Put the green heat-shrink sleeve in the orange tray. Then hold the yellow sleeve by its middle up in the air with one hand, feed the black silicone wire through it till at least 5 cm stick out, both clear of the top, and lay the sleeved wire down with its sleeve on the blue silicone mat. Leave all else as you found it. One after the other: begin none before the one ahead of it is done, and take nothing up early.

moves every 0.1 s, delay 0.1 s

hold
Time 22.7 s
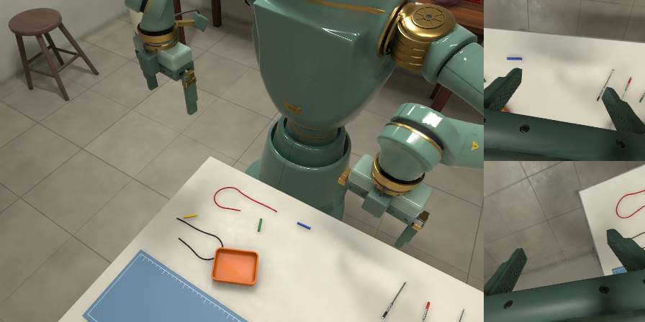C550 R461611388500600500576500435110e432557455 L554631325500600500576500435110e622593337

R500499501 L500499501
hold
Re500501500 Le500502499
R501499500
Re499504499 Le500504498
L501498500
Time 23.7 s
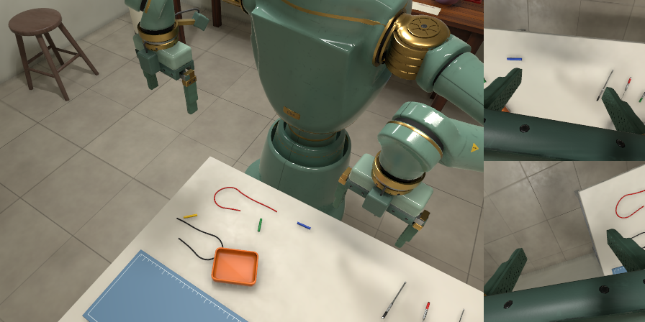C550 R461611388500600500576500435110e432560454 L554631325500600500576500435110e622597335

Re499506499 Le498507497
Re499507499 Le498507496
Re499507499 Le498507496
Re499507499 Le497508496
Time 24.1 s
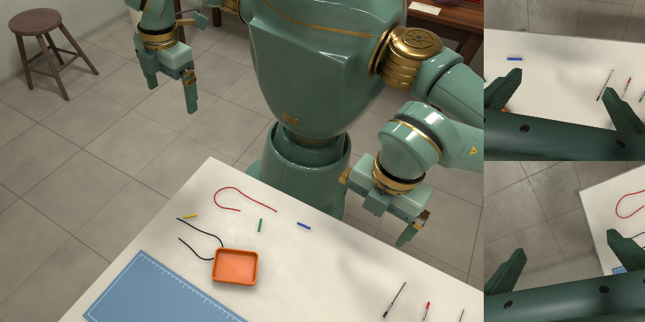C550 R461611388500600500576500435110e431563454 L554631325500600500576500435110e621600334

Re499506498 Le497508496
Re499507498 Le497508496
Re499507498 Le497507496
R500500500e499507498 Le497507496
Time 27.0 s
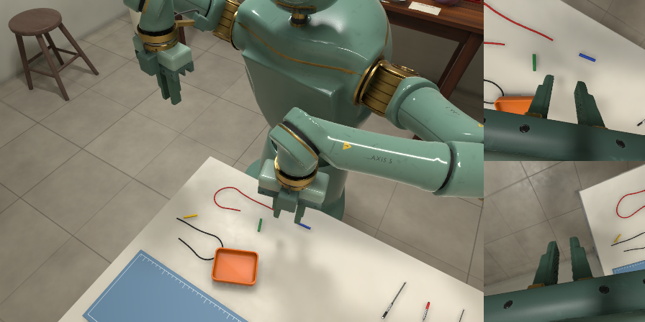C550 R461611388499600500576501435016e430570452 L513644337502600500596498473030e583591324

L478505507500493502500
L490502503
L497501501
hold
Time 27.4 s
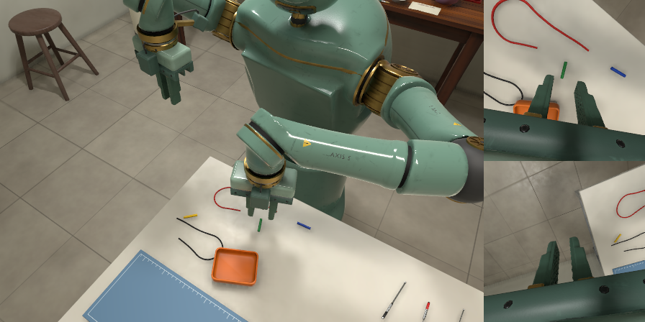C550 R461611388499600500576501435016e430570452 L507645339501600500598499479030e578591324

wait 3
R501499501
L501498501
hold
hold
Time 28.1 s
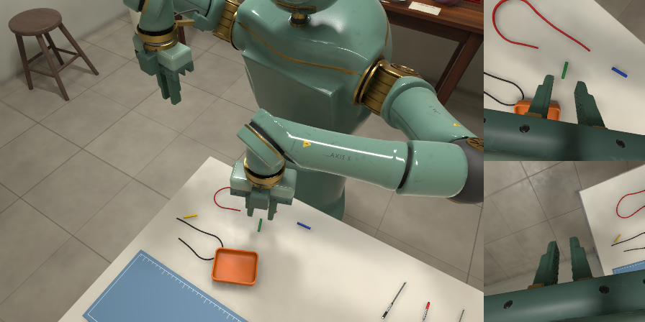C550 R461611388499600500576501435016e430570452 L507645339500600500598500479030e578591324

hold
L500505500500500500485
L500511500
L501519501
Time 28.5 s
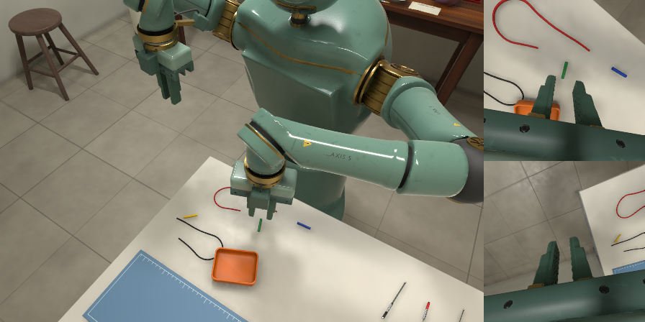C550 R461611388499600500576501435016e430570452 L507647339500600500598500479015e578592324

L501523501500499500500
L500521500
L500517500
L501511501
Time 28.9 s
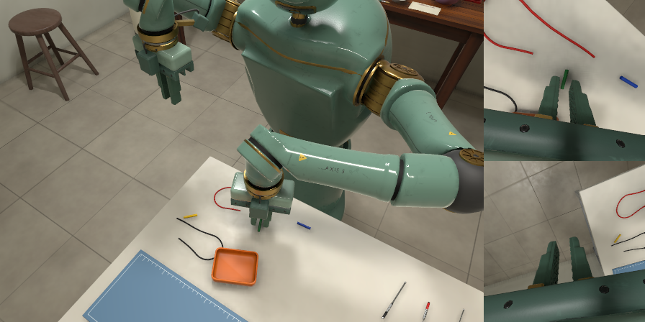C550 R461611388499600500576501435016e430570452 L507656339501600500598499480015e577597322

L501506501
hold
hold
L500502500500500500485
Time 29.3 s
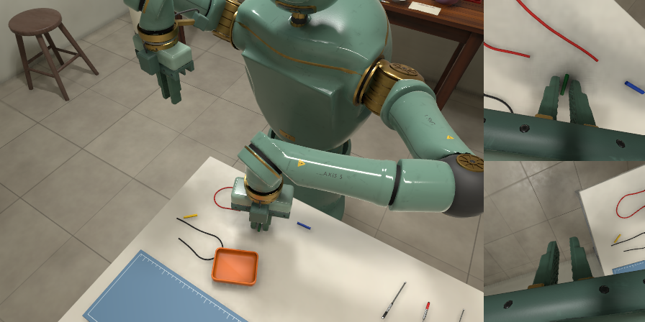C550 R462611388499600500576501435016e430570452 L507657339500600500598500480015e577598322

hold
hold
hold
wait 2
L501501500
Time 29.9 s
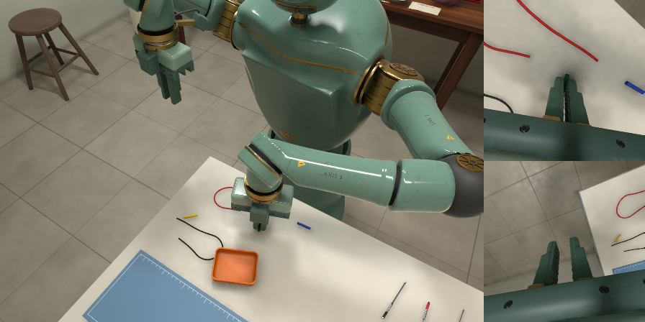C550 R461611388499600500576501435016e430570452 L507657339500600500598500480005e577598322

L501499500
L500495500
L500487500
L500480501
L501480501
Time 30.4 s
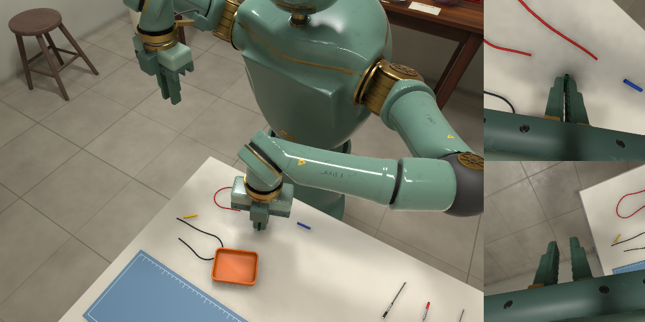C550 R461611388499600500576501435016e430570452 L507653339500600500598500480005e578595323

L501484501
L500491500
L500496500
hold
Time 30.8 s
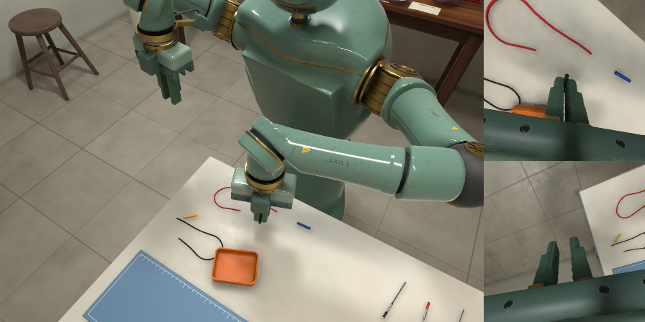C550 R461611388499600500576501435016e430570452 L507649339500600500598500480005e578592324

hold
R501501498500502498500 L499499498500497500500
R500505494501504496500 L497499494500494500500
R500509489503508493500 L493499489500489500500
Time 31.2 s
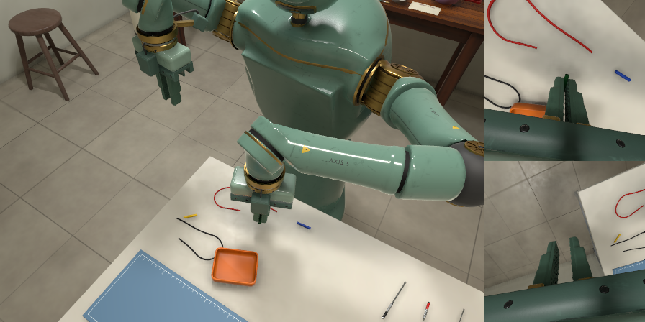C550 R461612386503600501573498432016e430571451 L507649337500600500599500486005e577592324

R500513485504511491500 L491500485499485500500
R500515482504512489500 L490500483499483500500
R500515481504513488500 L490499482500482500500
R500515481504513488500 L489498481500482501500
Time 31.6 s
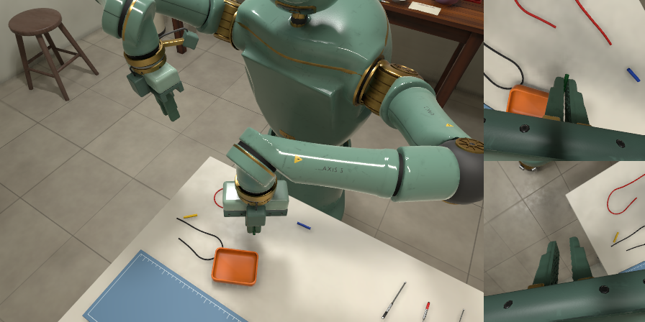C550 R461618379518598505561493421016e428578444 L503649330501600500600499508005e574591324

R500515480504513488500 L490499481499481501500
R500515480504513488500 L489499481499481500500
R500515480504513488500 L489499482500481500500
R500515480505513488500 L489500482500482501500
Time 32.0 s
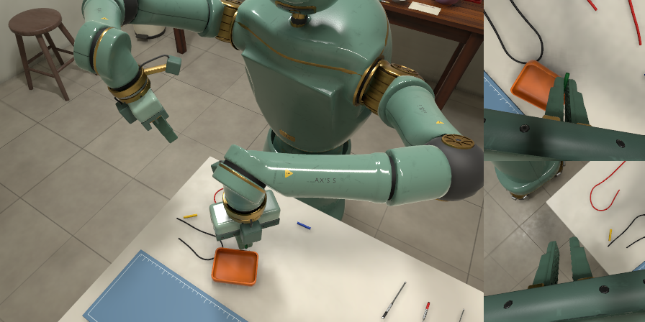C550 R461625370537593506543489410016e428587437 L498648322501600501594499535005e569590325

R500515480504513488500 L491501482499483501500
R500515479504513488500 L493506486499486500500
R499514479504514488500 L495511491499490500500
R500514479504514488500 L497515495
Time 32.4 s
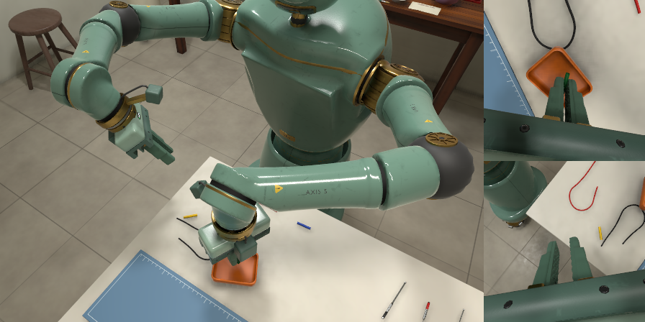C550 R461631361554584504522490403016e429596431 L494651316501600500584499554005e565591326

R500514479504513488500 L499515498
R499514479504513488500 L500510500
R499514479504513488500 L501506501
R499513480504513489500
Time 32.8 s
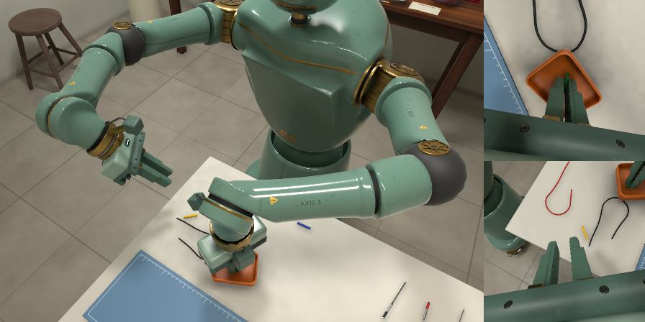C550 R460637352568573497502494400016e431605426 L494656315500600500584500555005e565594325

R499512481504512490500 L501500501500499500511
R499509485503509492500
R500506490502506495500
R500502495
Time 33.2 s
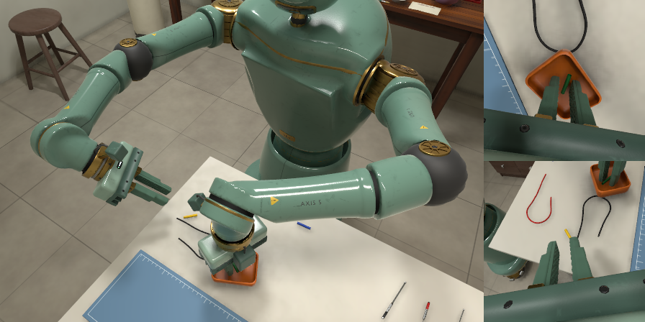C550 R460641346576565491488500401016e435611421 L494656315500600500583500555016e565594325

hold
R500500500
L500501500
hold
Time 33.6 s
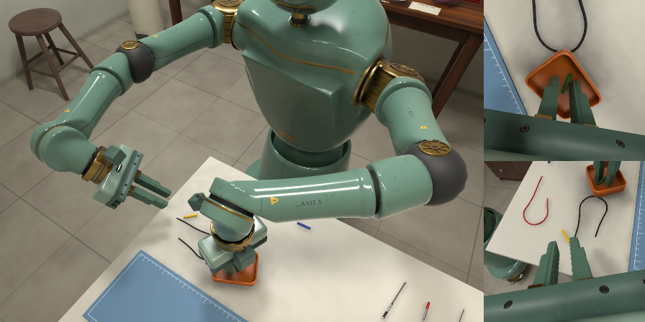C550 R460642345576565491487500401016e435611421 L494656315500600500583500555016e565594325

hold
R500501501 L500497501
R500504501 L500492501
R501508500 L501486501
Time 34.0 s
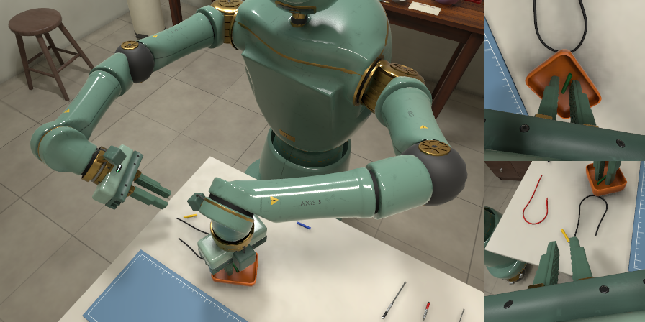C550 R460643345576565490487500401016e435611421 L494655315500600500583500555016e565593325

R501509500 L501481501
R501508501 L501480502502499501500
R500506501 L501481504504497503500
L503485507506494505500
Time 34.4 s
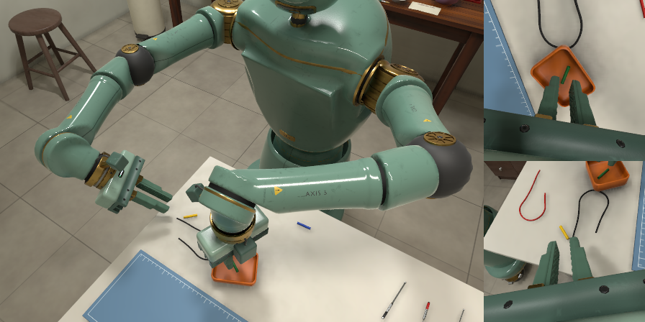C550 R460646345576565490487500401016e435613421 L494647316498600503582500557016e566590326

L504489509508491507500
L505492510510490508500
L504493510510491508500
L503495508508493506500
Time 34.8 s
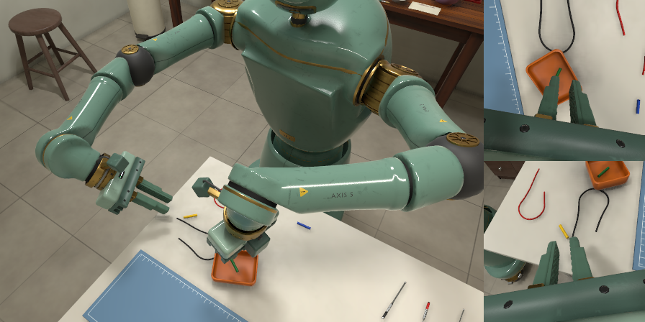C550 R460646345576565490487500401016e435613421 L496643320485598516573500568016e574590324

L502497506505495504500
L501498503
hold
hold
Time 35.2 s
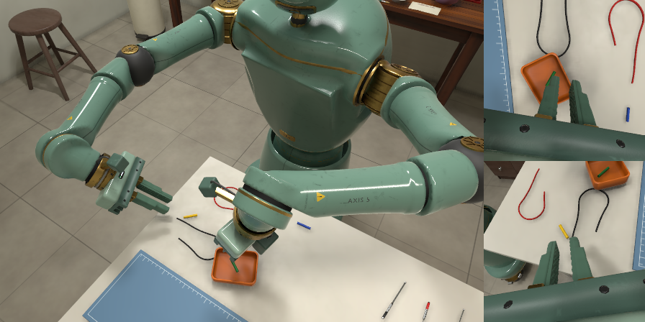C550 R460646345576565490487500401016e435613421 L496643321482597518571500571016e577591324

R505501500 L501499501
R510503500500501499500
R517506500
R521509499
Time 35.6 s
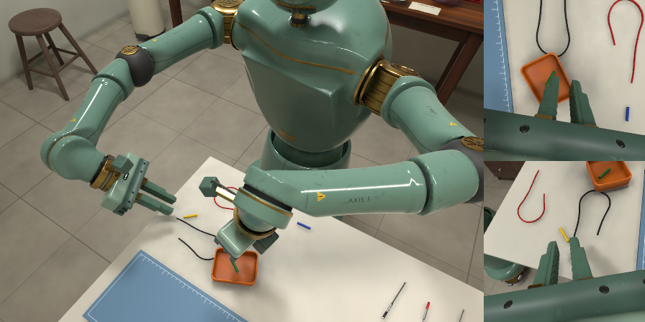C550 R464648345576564490487500401016e434615422 L496643321482597518571500571016e577591324

R522510498
R519510499500501500500
R513509500
R506508500
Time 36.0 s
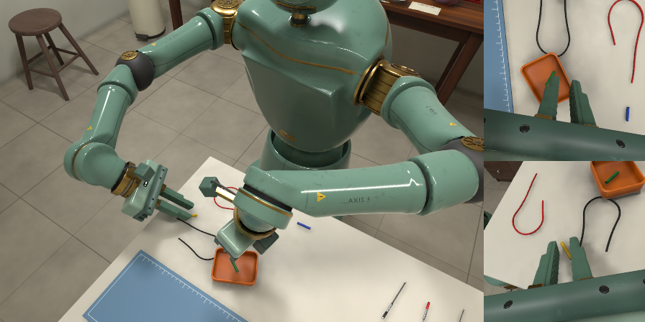C550 R471653344576564490486501401016e433619423 L496643321482597518571500571016e577591324

R502507500
R501504500
R500502501
hold
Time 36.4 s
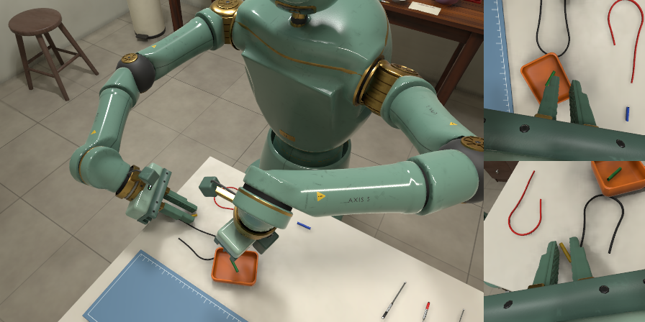C550 R472655344576564489486500401017e434620423 L496643321482597518571500571016e577591324

hold
R500501501500500501484
hold
hold
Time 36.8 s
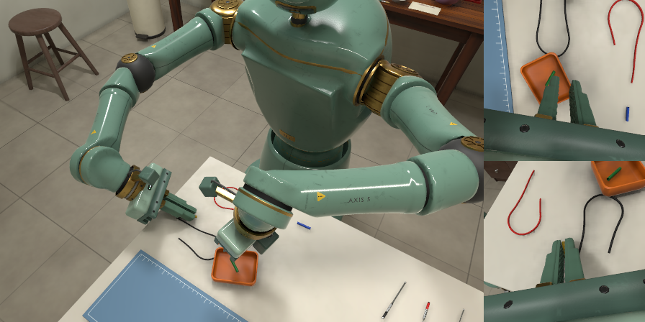C550 R472655344576564489486500401005e433620423 L496643321482597518571500571016e577591324

hold
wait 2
R500500501
R500498501
R500494501
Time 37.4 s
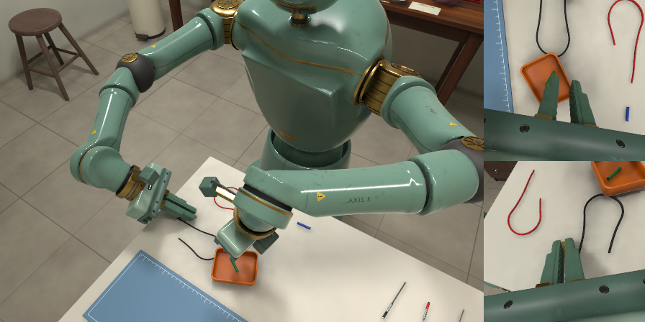C550 R472655344576564489486500401005e433620423 L496643321482597518571500571016e577591324

R501486501
R501480500
R501480500
R500483500
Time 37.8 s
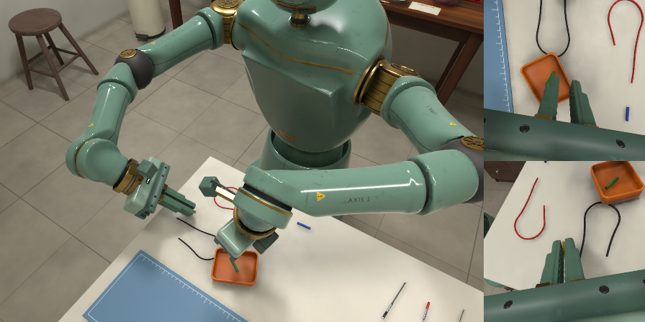C550 R472648344576565489486500401005e433616423 L496643321482597518571500571016e577591324

R500490501
hold
hold
hold
R498496498497501499500 L496501505
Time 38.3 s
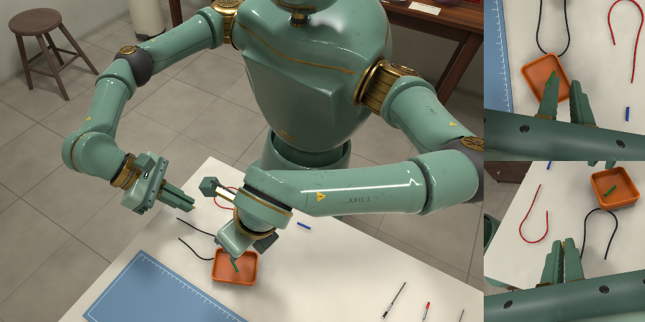C550 R472646344576564489486500401005e433615423 L496643321482597518571500571016e577591324

R496492495494502499500 L491502509
R492487492490504498500 L485504515
R489483489486506497500 L481505519
R486479487483508497500 L483504517
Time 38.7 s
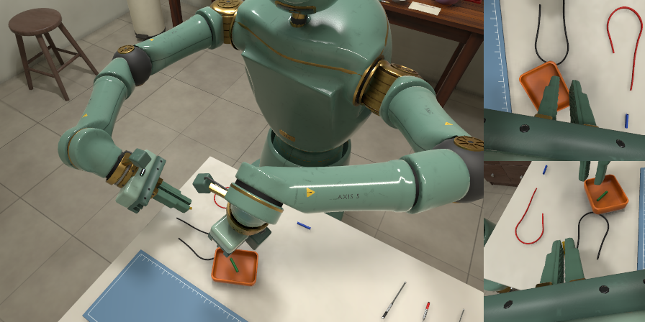C550 R469642341576561479482490402005e430616426 L492644326483597518571499571016e572591325

R486477486482508497500 L488502512
R486477485482508497500 L495501506501500501500
R486477485482508497500
R485478487483507497500 L500499501
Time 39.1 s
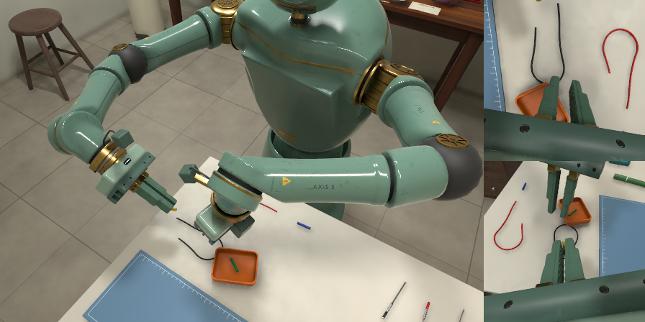C550 R463633335575550456470466411005e426619431 L487646330482597519571499571016e569591325

R486479488484507497500 L500499501
R490484491487505497500
R494490494492504498500
R497494497496502499500
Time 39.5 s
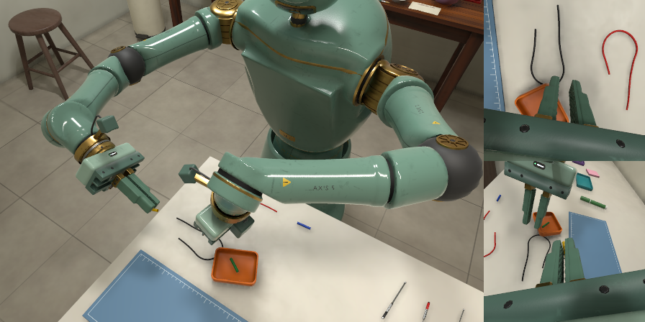C550 R458625330573536441462450422005e425622433 L487646330482597519571499571016e569591325

hold
R501499501
hold
L500500501500500500497
L499504502
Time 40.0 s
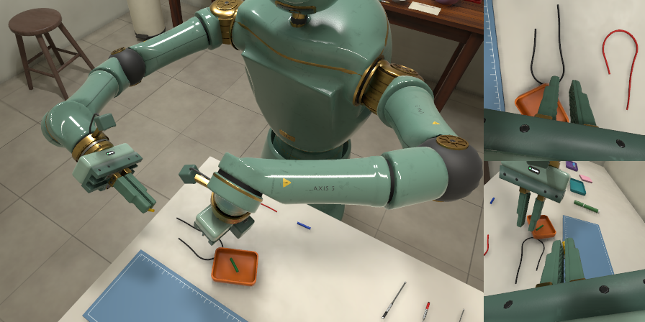C550 R457624330572534440460449424005e425623434 L487646330482597519571499571015e569591325

L497509504
L495516505
L494520506
L495520506
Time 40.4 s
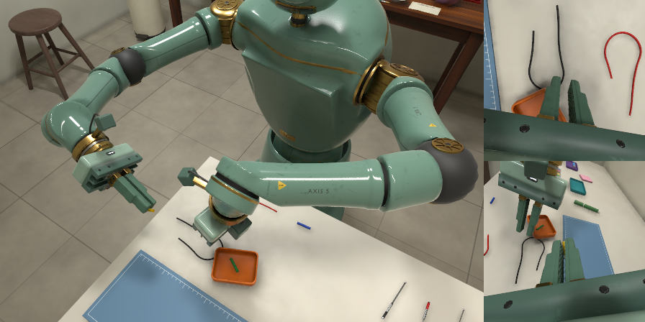C550 R457624330572534440460449424005e425623434 L486651331482597519571499571013e567594324

L497516504
L499510502
L500505501
hold
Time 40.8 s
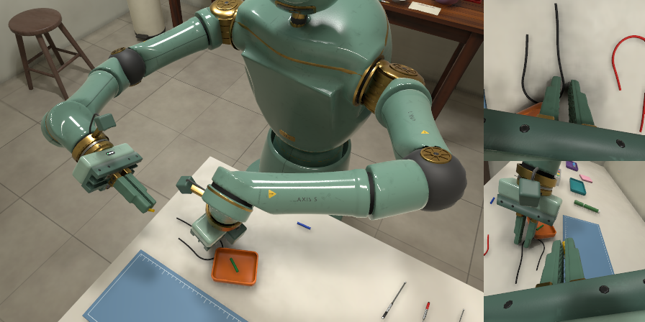C550 R457624330572534440460449424005e425623433 L484657333482597519571499571013e566596324

L501502500
L501502500500500500497
hold
L501502501500500500497
